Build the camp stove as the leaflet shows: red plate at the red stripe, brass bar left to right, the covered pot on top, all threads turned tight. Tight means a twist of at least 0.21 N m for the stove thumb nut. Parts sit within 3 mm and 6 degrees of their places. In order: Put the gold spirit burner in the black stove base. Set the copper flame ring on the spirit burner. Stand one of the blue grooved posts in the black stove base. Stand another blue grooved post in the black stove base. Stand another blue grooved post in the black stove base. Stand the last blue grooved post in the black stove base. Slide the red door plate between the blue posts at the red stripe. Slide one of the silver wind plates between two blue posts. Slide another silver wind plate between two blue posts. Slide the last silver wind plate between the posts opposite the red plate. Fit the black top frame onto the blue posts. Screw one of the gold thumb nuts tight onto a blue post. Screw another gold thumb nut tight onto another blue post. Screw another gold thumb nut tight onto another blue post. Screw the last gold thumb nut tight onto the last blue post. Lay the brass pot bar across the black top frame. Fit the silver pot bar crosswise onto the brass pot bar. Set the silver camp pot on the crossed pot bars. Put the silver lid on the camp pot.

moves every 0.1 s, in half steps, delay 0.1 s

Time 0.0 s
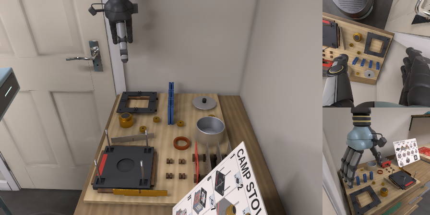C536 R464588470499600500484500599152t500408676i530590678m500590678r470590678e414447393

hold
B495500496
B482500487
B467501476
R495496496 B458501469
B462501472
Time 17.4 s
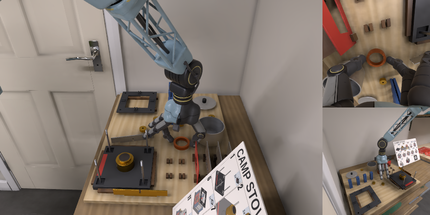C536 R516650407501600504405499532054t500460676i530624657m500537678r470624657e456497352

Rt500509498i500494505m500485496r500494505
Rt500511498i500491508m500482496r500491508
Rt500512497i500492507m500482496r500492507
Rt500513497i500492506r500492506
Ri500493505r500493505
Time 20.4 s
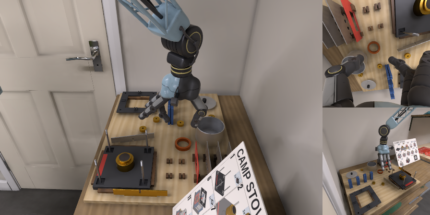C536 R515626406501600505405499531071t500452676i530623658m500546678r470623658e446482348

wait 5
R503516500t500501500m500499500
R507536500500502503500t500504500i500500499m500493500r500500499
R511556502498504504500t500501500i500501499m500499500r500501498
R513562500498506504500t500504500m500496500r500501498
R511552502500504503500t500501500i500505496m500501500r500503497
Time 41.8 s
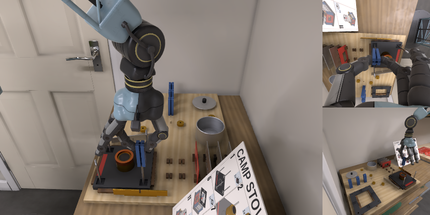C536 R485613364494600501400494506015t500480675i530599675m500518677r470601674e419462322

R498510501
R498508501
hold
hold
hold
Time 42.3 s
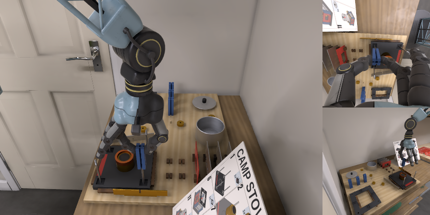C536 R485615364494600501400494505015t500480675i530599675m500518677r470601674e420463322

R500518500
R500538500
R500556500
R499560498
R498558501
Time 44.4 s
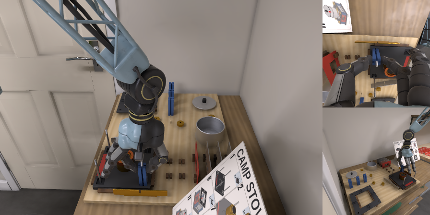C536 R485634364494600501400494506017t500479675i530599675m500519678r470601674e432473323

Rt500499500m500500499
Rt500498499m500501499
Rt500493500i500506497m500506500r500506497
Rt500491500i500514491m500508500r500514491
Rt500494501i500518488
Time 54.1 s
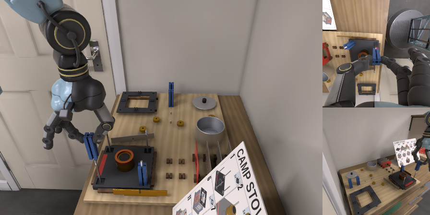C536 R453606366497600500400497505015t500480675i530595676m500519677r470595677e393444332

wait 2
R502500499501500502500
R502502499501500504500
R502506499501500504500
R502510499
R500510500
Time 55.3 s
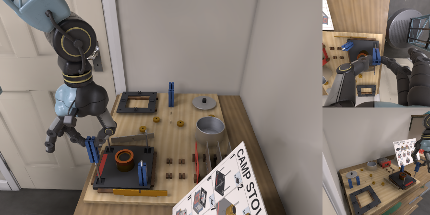C536 R453610366495600501400495505015t500480675i530595676m500519677r470595677e398447330

R500512500
R500510500
R500510500
R500510500
R500510500
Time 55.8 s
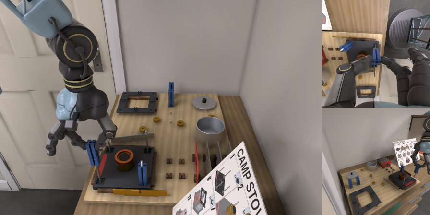C536 R453613366495600501400495505015t500480675i530595676m500519677r470595677e401448330

R500510500
R500508500
R500506500
hold
hold
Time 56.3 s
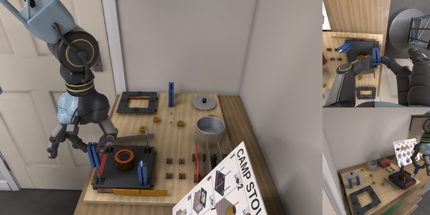C536 R453615366495600501400495505015t500480675i530595676m500519677r470595677e403449330

R500498500
hold
R500500500
R500516500
R500536500
R500552500
R500560500
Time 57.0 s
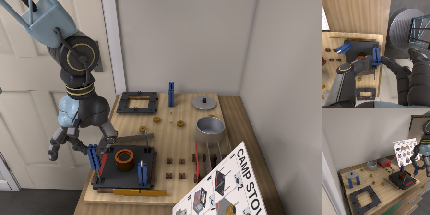C536 R453617366495600501400495505015t500480675i530595676m500519677r470595677e406451330

R499558498
R500552500
R500536500500500500500
R500520500
R499512498
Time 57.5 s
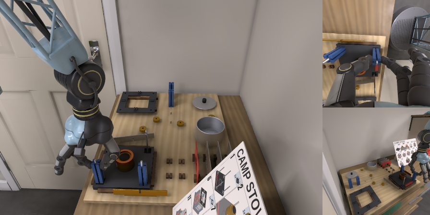C536 R453632366494600501400494505015t500480675i530595676m500519677r470595677e419459332

R498510501
R498506501
hold
hold
hold
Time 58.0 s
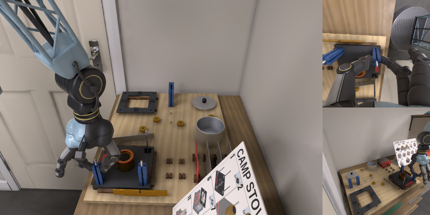C536 R453634366495600501400495505015t500480675i530595676m500519677r470595677e420460333

Rt500517493m500472487
Rt500506498m500489496
Rt500499500m500500501
Rm500501500
Rt500499500
Rm500500499
Rt500498500m500501500
Rt500493500i500509496m500506500r500508496
Rt500490500i500517491m500508500r500517491
Rt500493500i500517490m500506500r500521487
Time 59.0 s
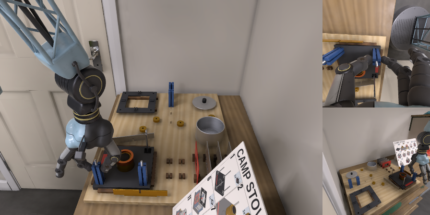C536 R453634366495600501400495505021t500477675i530595676m500522678r470595676e420460333

Rt500497500i500516489m500502500r500518487
Ri500514489
Ri500511492r500508493
Rr500508493
Ri500503498
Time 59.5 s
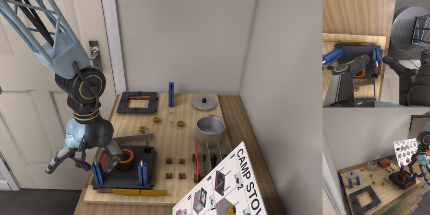C536 R453634366495600501400495505035t500470676i530621659m500528678r470616664e420460333

Ri500501499r500507494
Rr500503497
R500490500r500505496
R500480500i500503497r500505496
R500462500r500505496
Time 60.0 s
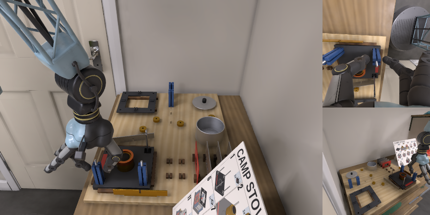C536 R453634366495600501400495505035t500470676i530622659m500528678r470620661e420460332

R500452500r500503497
R500464500
R500486500
Rr500503497
Rr500504496
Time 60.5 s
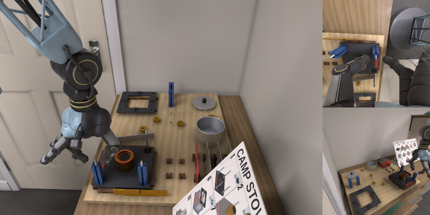C536 R453625366495600501400495505035t500470676i530622659m500528678r470622660e413455330

R500498503
R508486514
R520476533
R534480562r500503497
R545494586
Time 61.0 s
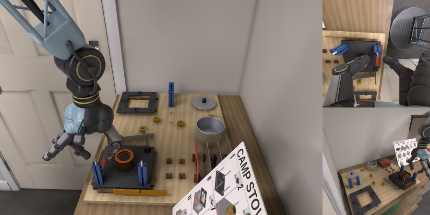C536 R455623369495600501400495505035t500470676i530622659m500528678r470622659e412454331

R555504602
R556506603499500498500
R555504602
R555504602
R555504602r500503497
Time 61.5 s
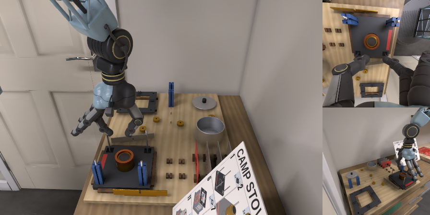C536 R466623390495600500400495505035t500470676i530622659m500528678r470621660e424461343

R555504602
R555504602500500497500
R554506600r500503497
R554504600
R556504600
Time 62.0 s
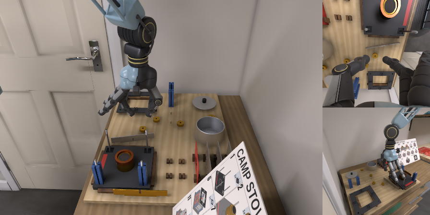C536 R482624419495600500400495506035t500470676i530622659m500528678r470620661e437471357

R556504600r500503497
R555506602500500497500
R554504600r500503497
R554504600r500507494
R554504600502500496500
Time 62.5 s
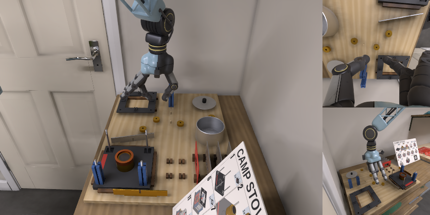C536 R497625445495600500400495506035t500470676i530622659m500528678r470617663e447484372

R552504598r500508493
R543502583r500503497
R532502561500500497500
R519502531
R506500511
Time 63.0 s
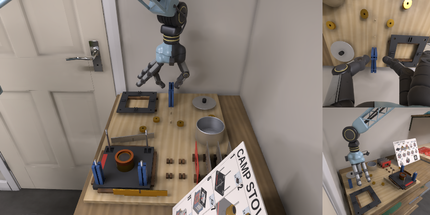C536 R508626465496600500400496506035t500470676i530622659m500528678r470625657e452497387

hold
hold
hold
hold
hold
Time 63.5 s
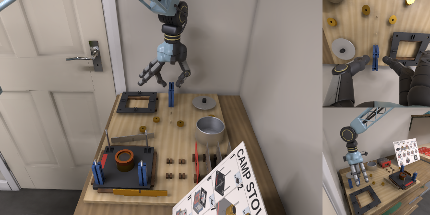C536 R510626468497600500400497506035t500470676i530622659m500528678r470625657e452498389

R499514498
R500530497
R500540497
R502538499
R499532498
R499522498
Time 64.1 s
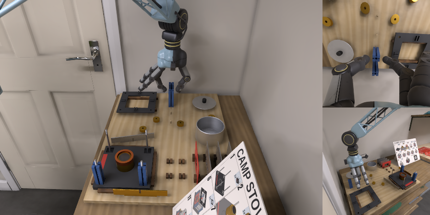C536 R510633468497600500400497506035t500470676i530622659m500528678r470625657e454501390

R497512500
R498504501
hold
Rt500501500i500502498m500499500
Rt500505500m500495500
Rt500508500m500492500
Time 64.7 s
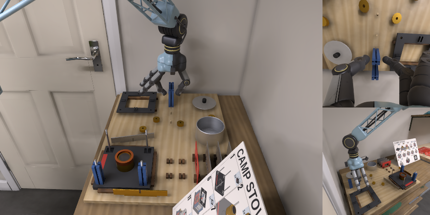C536 R509636468497600500400497506035t500470676i530622659m500528678r470625657e455503390

Rt500510500m500490500
Rt500508500
Rt500505498i500502498m500491497r500498502
Rt500512495i500499501m500480491r500493506
Rt500519491i500495504m500468484r500493506
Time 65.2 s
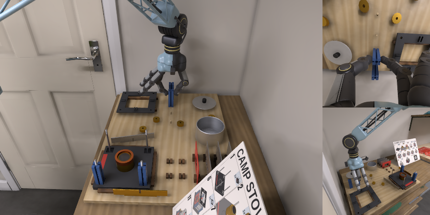C536 R509636468497600500400497506018t500478676i530621660m500520678r470625657e455503390

Rt500520491i500493506m500468484r500492506
Rt500521491i500492506m500468484r500492506
Ri500492506r500492506
Ri500493505r500492505
Rr500492505
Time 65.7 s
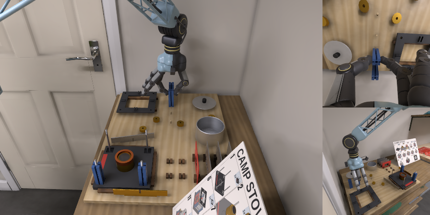C536 R509636468497600500400497506015t500479675i530613667m500518677r470614666e455503390

R500494500i500498501r500492505
R500472500r500492505
R498448494i500499500r500492504
R489438466i500497502r500495502
R481442432i500495503r500497501
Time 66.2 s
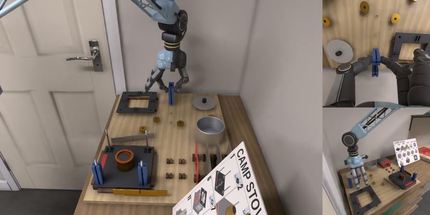C536 R509631467497600500400497506015t500479675i530607671m500518677r470600674e453500389

R474450407r500497501
R471456402
R469462400
R469464400
R471464399
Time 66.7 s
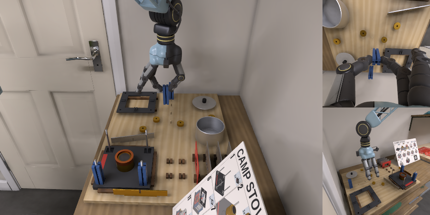C536 R503619446498600500400498505015t500479675i530602673m500518677r470595676e446482373

R469464400
R469464400
R469462400
R471462399500500503500
R471464402
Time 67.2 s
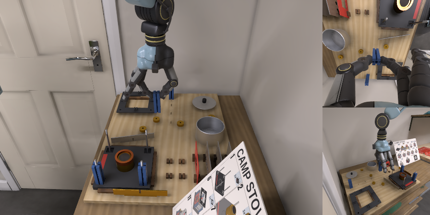C536 R495610421498600501400498505015t500479675i530602673m500518677r470595676e434468355

R471466402
R471472406
R479496433
R491520464
R499524488
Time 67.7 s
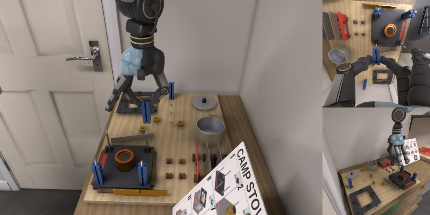C536 R487603398498600501400498505015t500479675i530602673m500518677r470595676e421459342

R500510497498500501500
hold
hold
hold
hold
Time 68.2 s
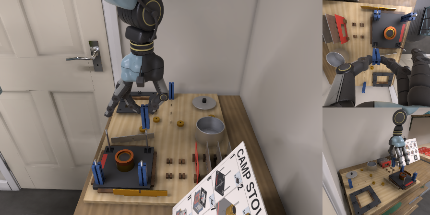C536 R487606396497600500400497505015t500479675i530602673m500518677r470595676e423460341

hold
hold
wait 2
R500502500500500503500
R498506501
R500510500500500503500
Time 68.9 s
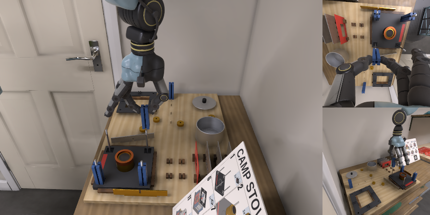C536 R487606396496600500400496505015t500479675i530602673m500518677r470595676e423460341

R499510498
R500510500
R500510500
R500510500
R499512498
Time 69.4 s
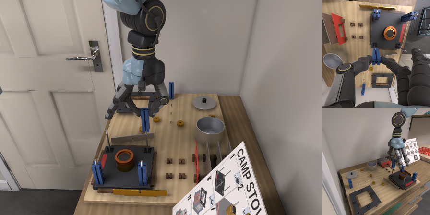C536 R487609396495600500400495505015t500479675i530602673m500518677r470595676e425462342

R499512498
R500512500
R500510500
R500510500
R500510500
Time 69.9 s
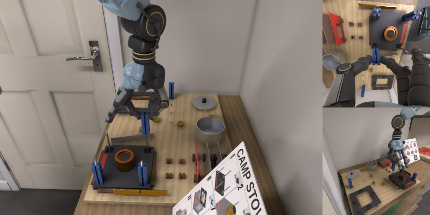C536 R487612396495600500400495505015t500479675i530602673m500518677r470595676e427463342

R500510500
R500510500
R500508500
hold
hold
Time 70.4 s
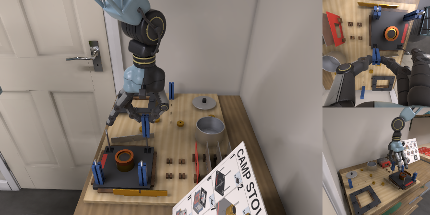C536 R487615396495600500400495505015t500479675i530602673m500518677r470595676e428464342

hold
R497518500
R499538498
R500556500
R500560500
R499558498
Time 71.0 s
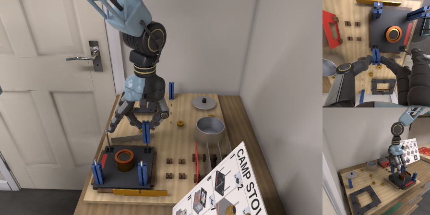C536 R487623396495600500400495505015t500479675i530602673m500518677r470595676e432468343

R500550500
R500534500
R500520500
R499512498
R499510498
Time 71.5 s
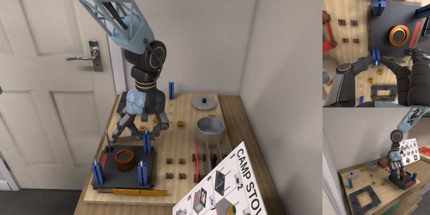C536 R487633396495600500400495505015t500479675i530602673m500518677r470595676e439474345

R500506500
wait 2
Rt500516494i500499500m500476490
Rt500505498m500491497
Rt500499500i500501500m500500501
Rm500500499
Rt500499500m500500499
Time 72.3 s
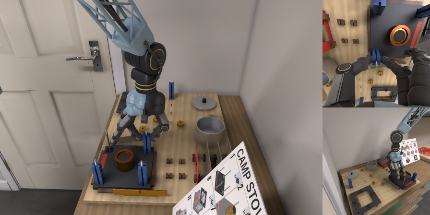C536 R487634396495600500400495505017t500478675i530602673m500519678r470595676e439475345

Rm500500499
Rt500497500i500499500m500502500
Rt500493500i500506496m500507500r500510495
Rt500492500i500513491m500508500r500519489
Rt500495500i500516489m500506500r500520488
Ri500515489r500517488
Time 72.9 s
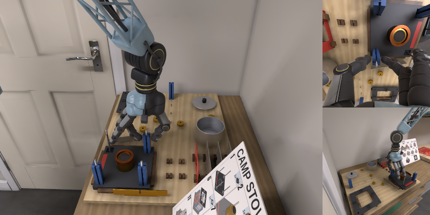C536 R487634396495600500400495505027t500473675i530605672m500524677r470601673e439475345

Rr500511492
Rt500500501i500506495r500508494
Rm500500501
Ri500503497
R500490500
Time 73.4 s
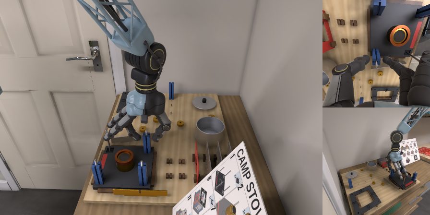C536 R487634396495600500400495505035t500470676i530623659m500529678r470624657e439475345

R500478500i500501499
R497460500
R497452500
R500464500
hold
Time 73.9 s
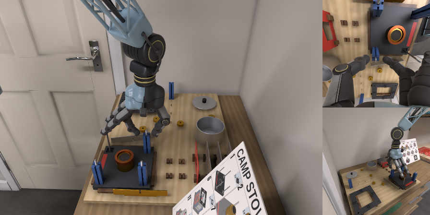C536 R487628396495600500400495505035t500470676i530625657m500528678r470624657e435470344

hold
hold
R507498525t500499500
R513500553
R520502583
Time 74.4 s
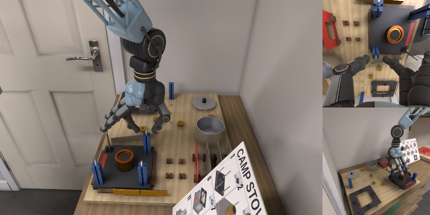C536 R487625397495600500400495505035t500470676i530625657m500528678r470624657e435470344

R524502597
R527500605
R528500607500500497500
R528500607
R527500605
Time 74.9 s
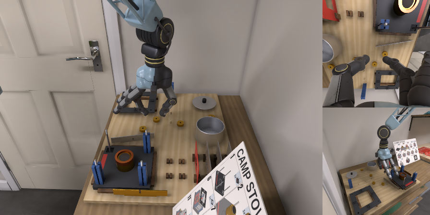C536 R494626422495600500400495506036t500469676i530625657m500528678r470624657e442477358

R527500605
R527500605
R528500607
R527500605502500496500
R527500605
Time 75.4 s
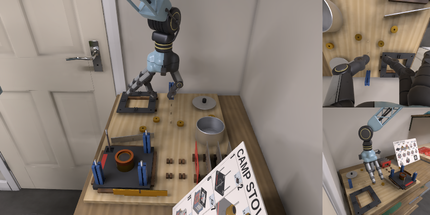C536 R501625449495600500400495506036t500469676i530625657m500528678r470624657e448487375

R526500606
R527502605
R525502599
R521500580
R514498558
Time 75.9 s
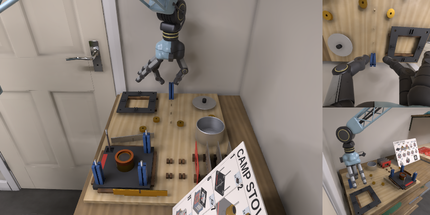C536 R508626475496600500400496506036t500469676i530625657m500528678r470624657e452500394

R509498528
hold
R502500499
hold
hold
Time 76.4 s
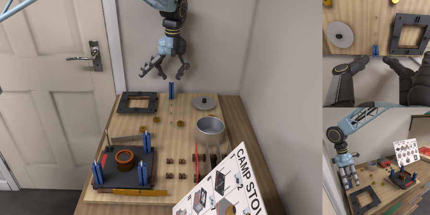C536 R510626483497600500400497506036t500469676i530625657m500528678r470624657e452504400

hold
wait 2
R500514497
R501530494
R501542494499500498500
R500540497
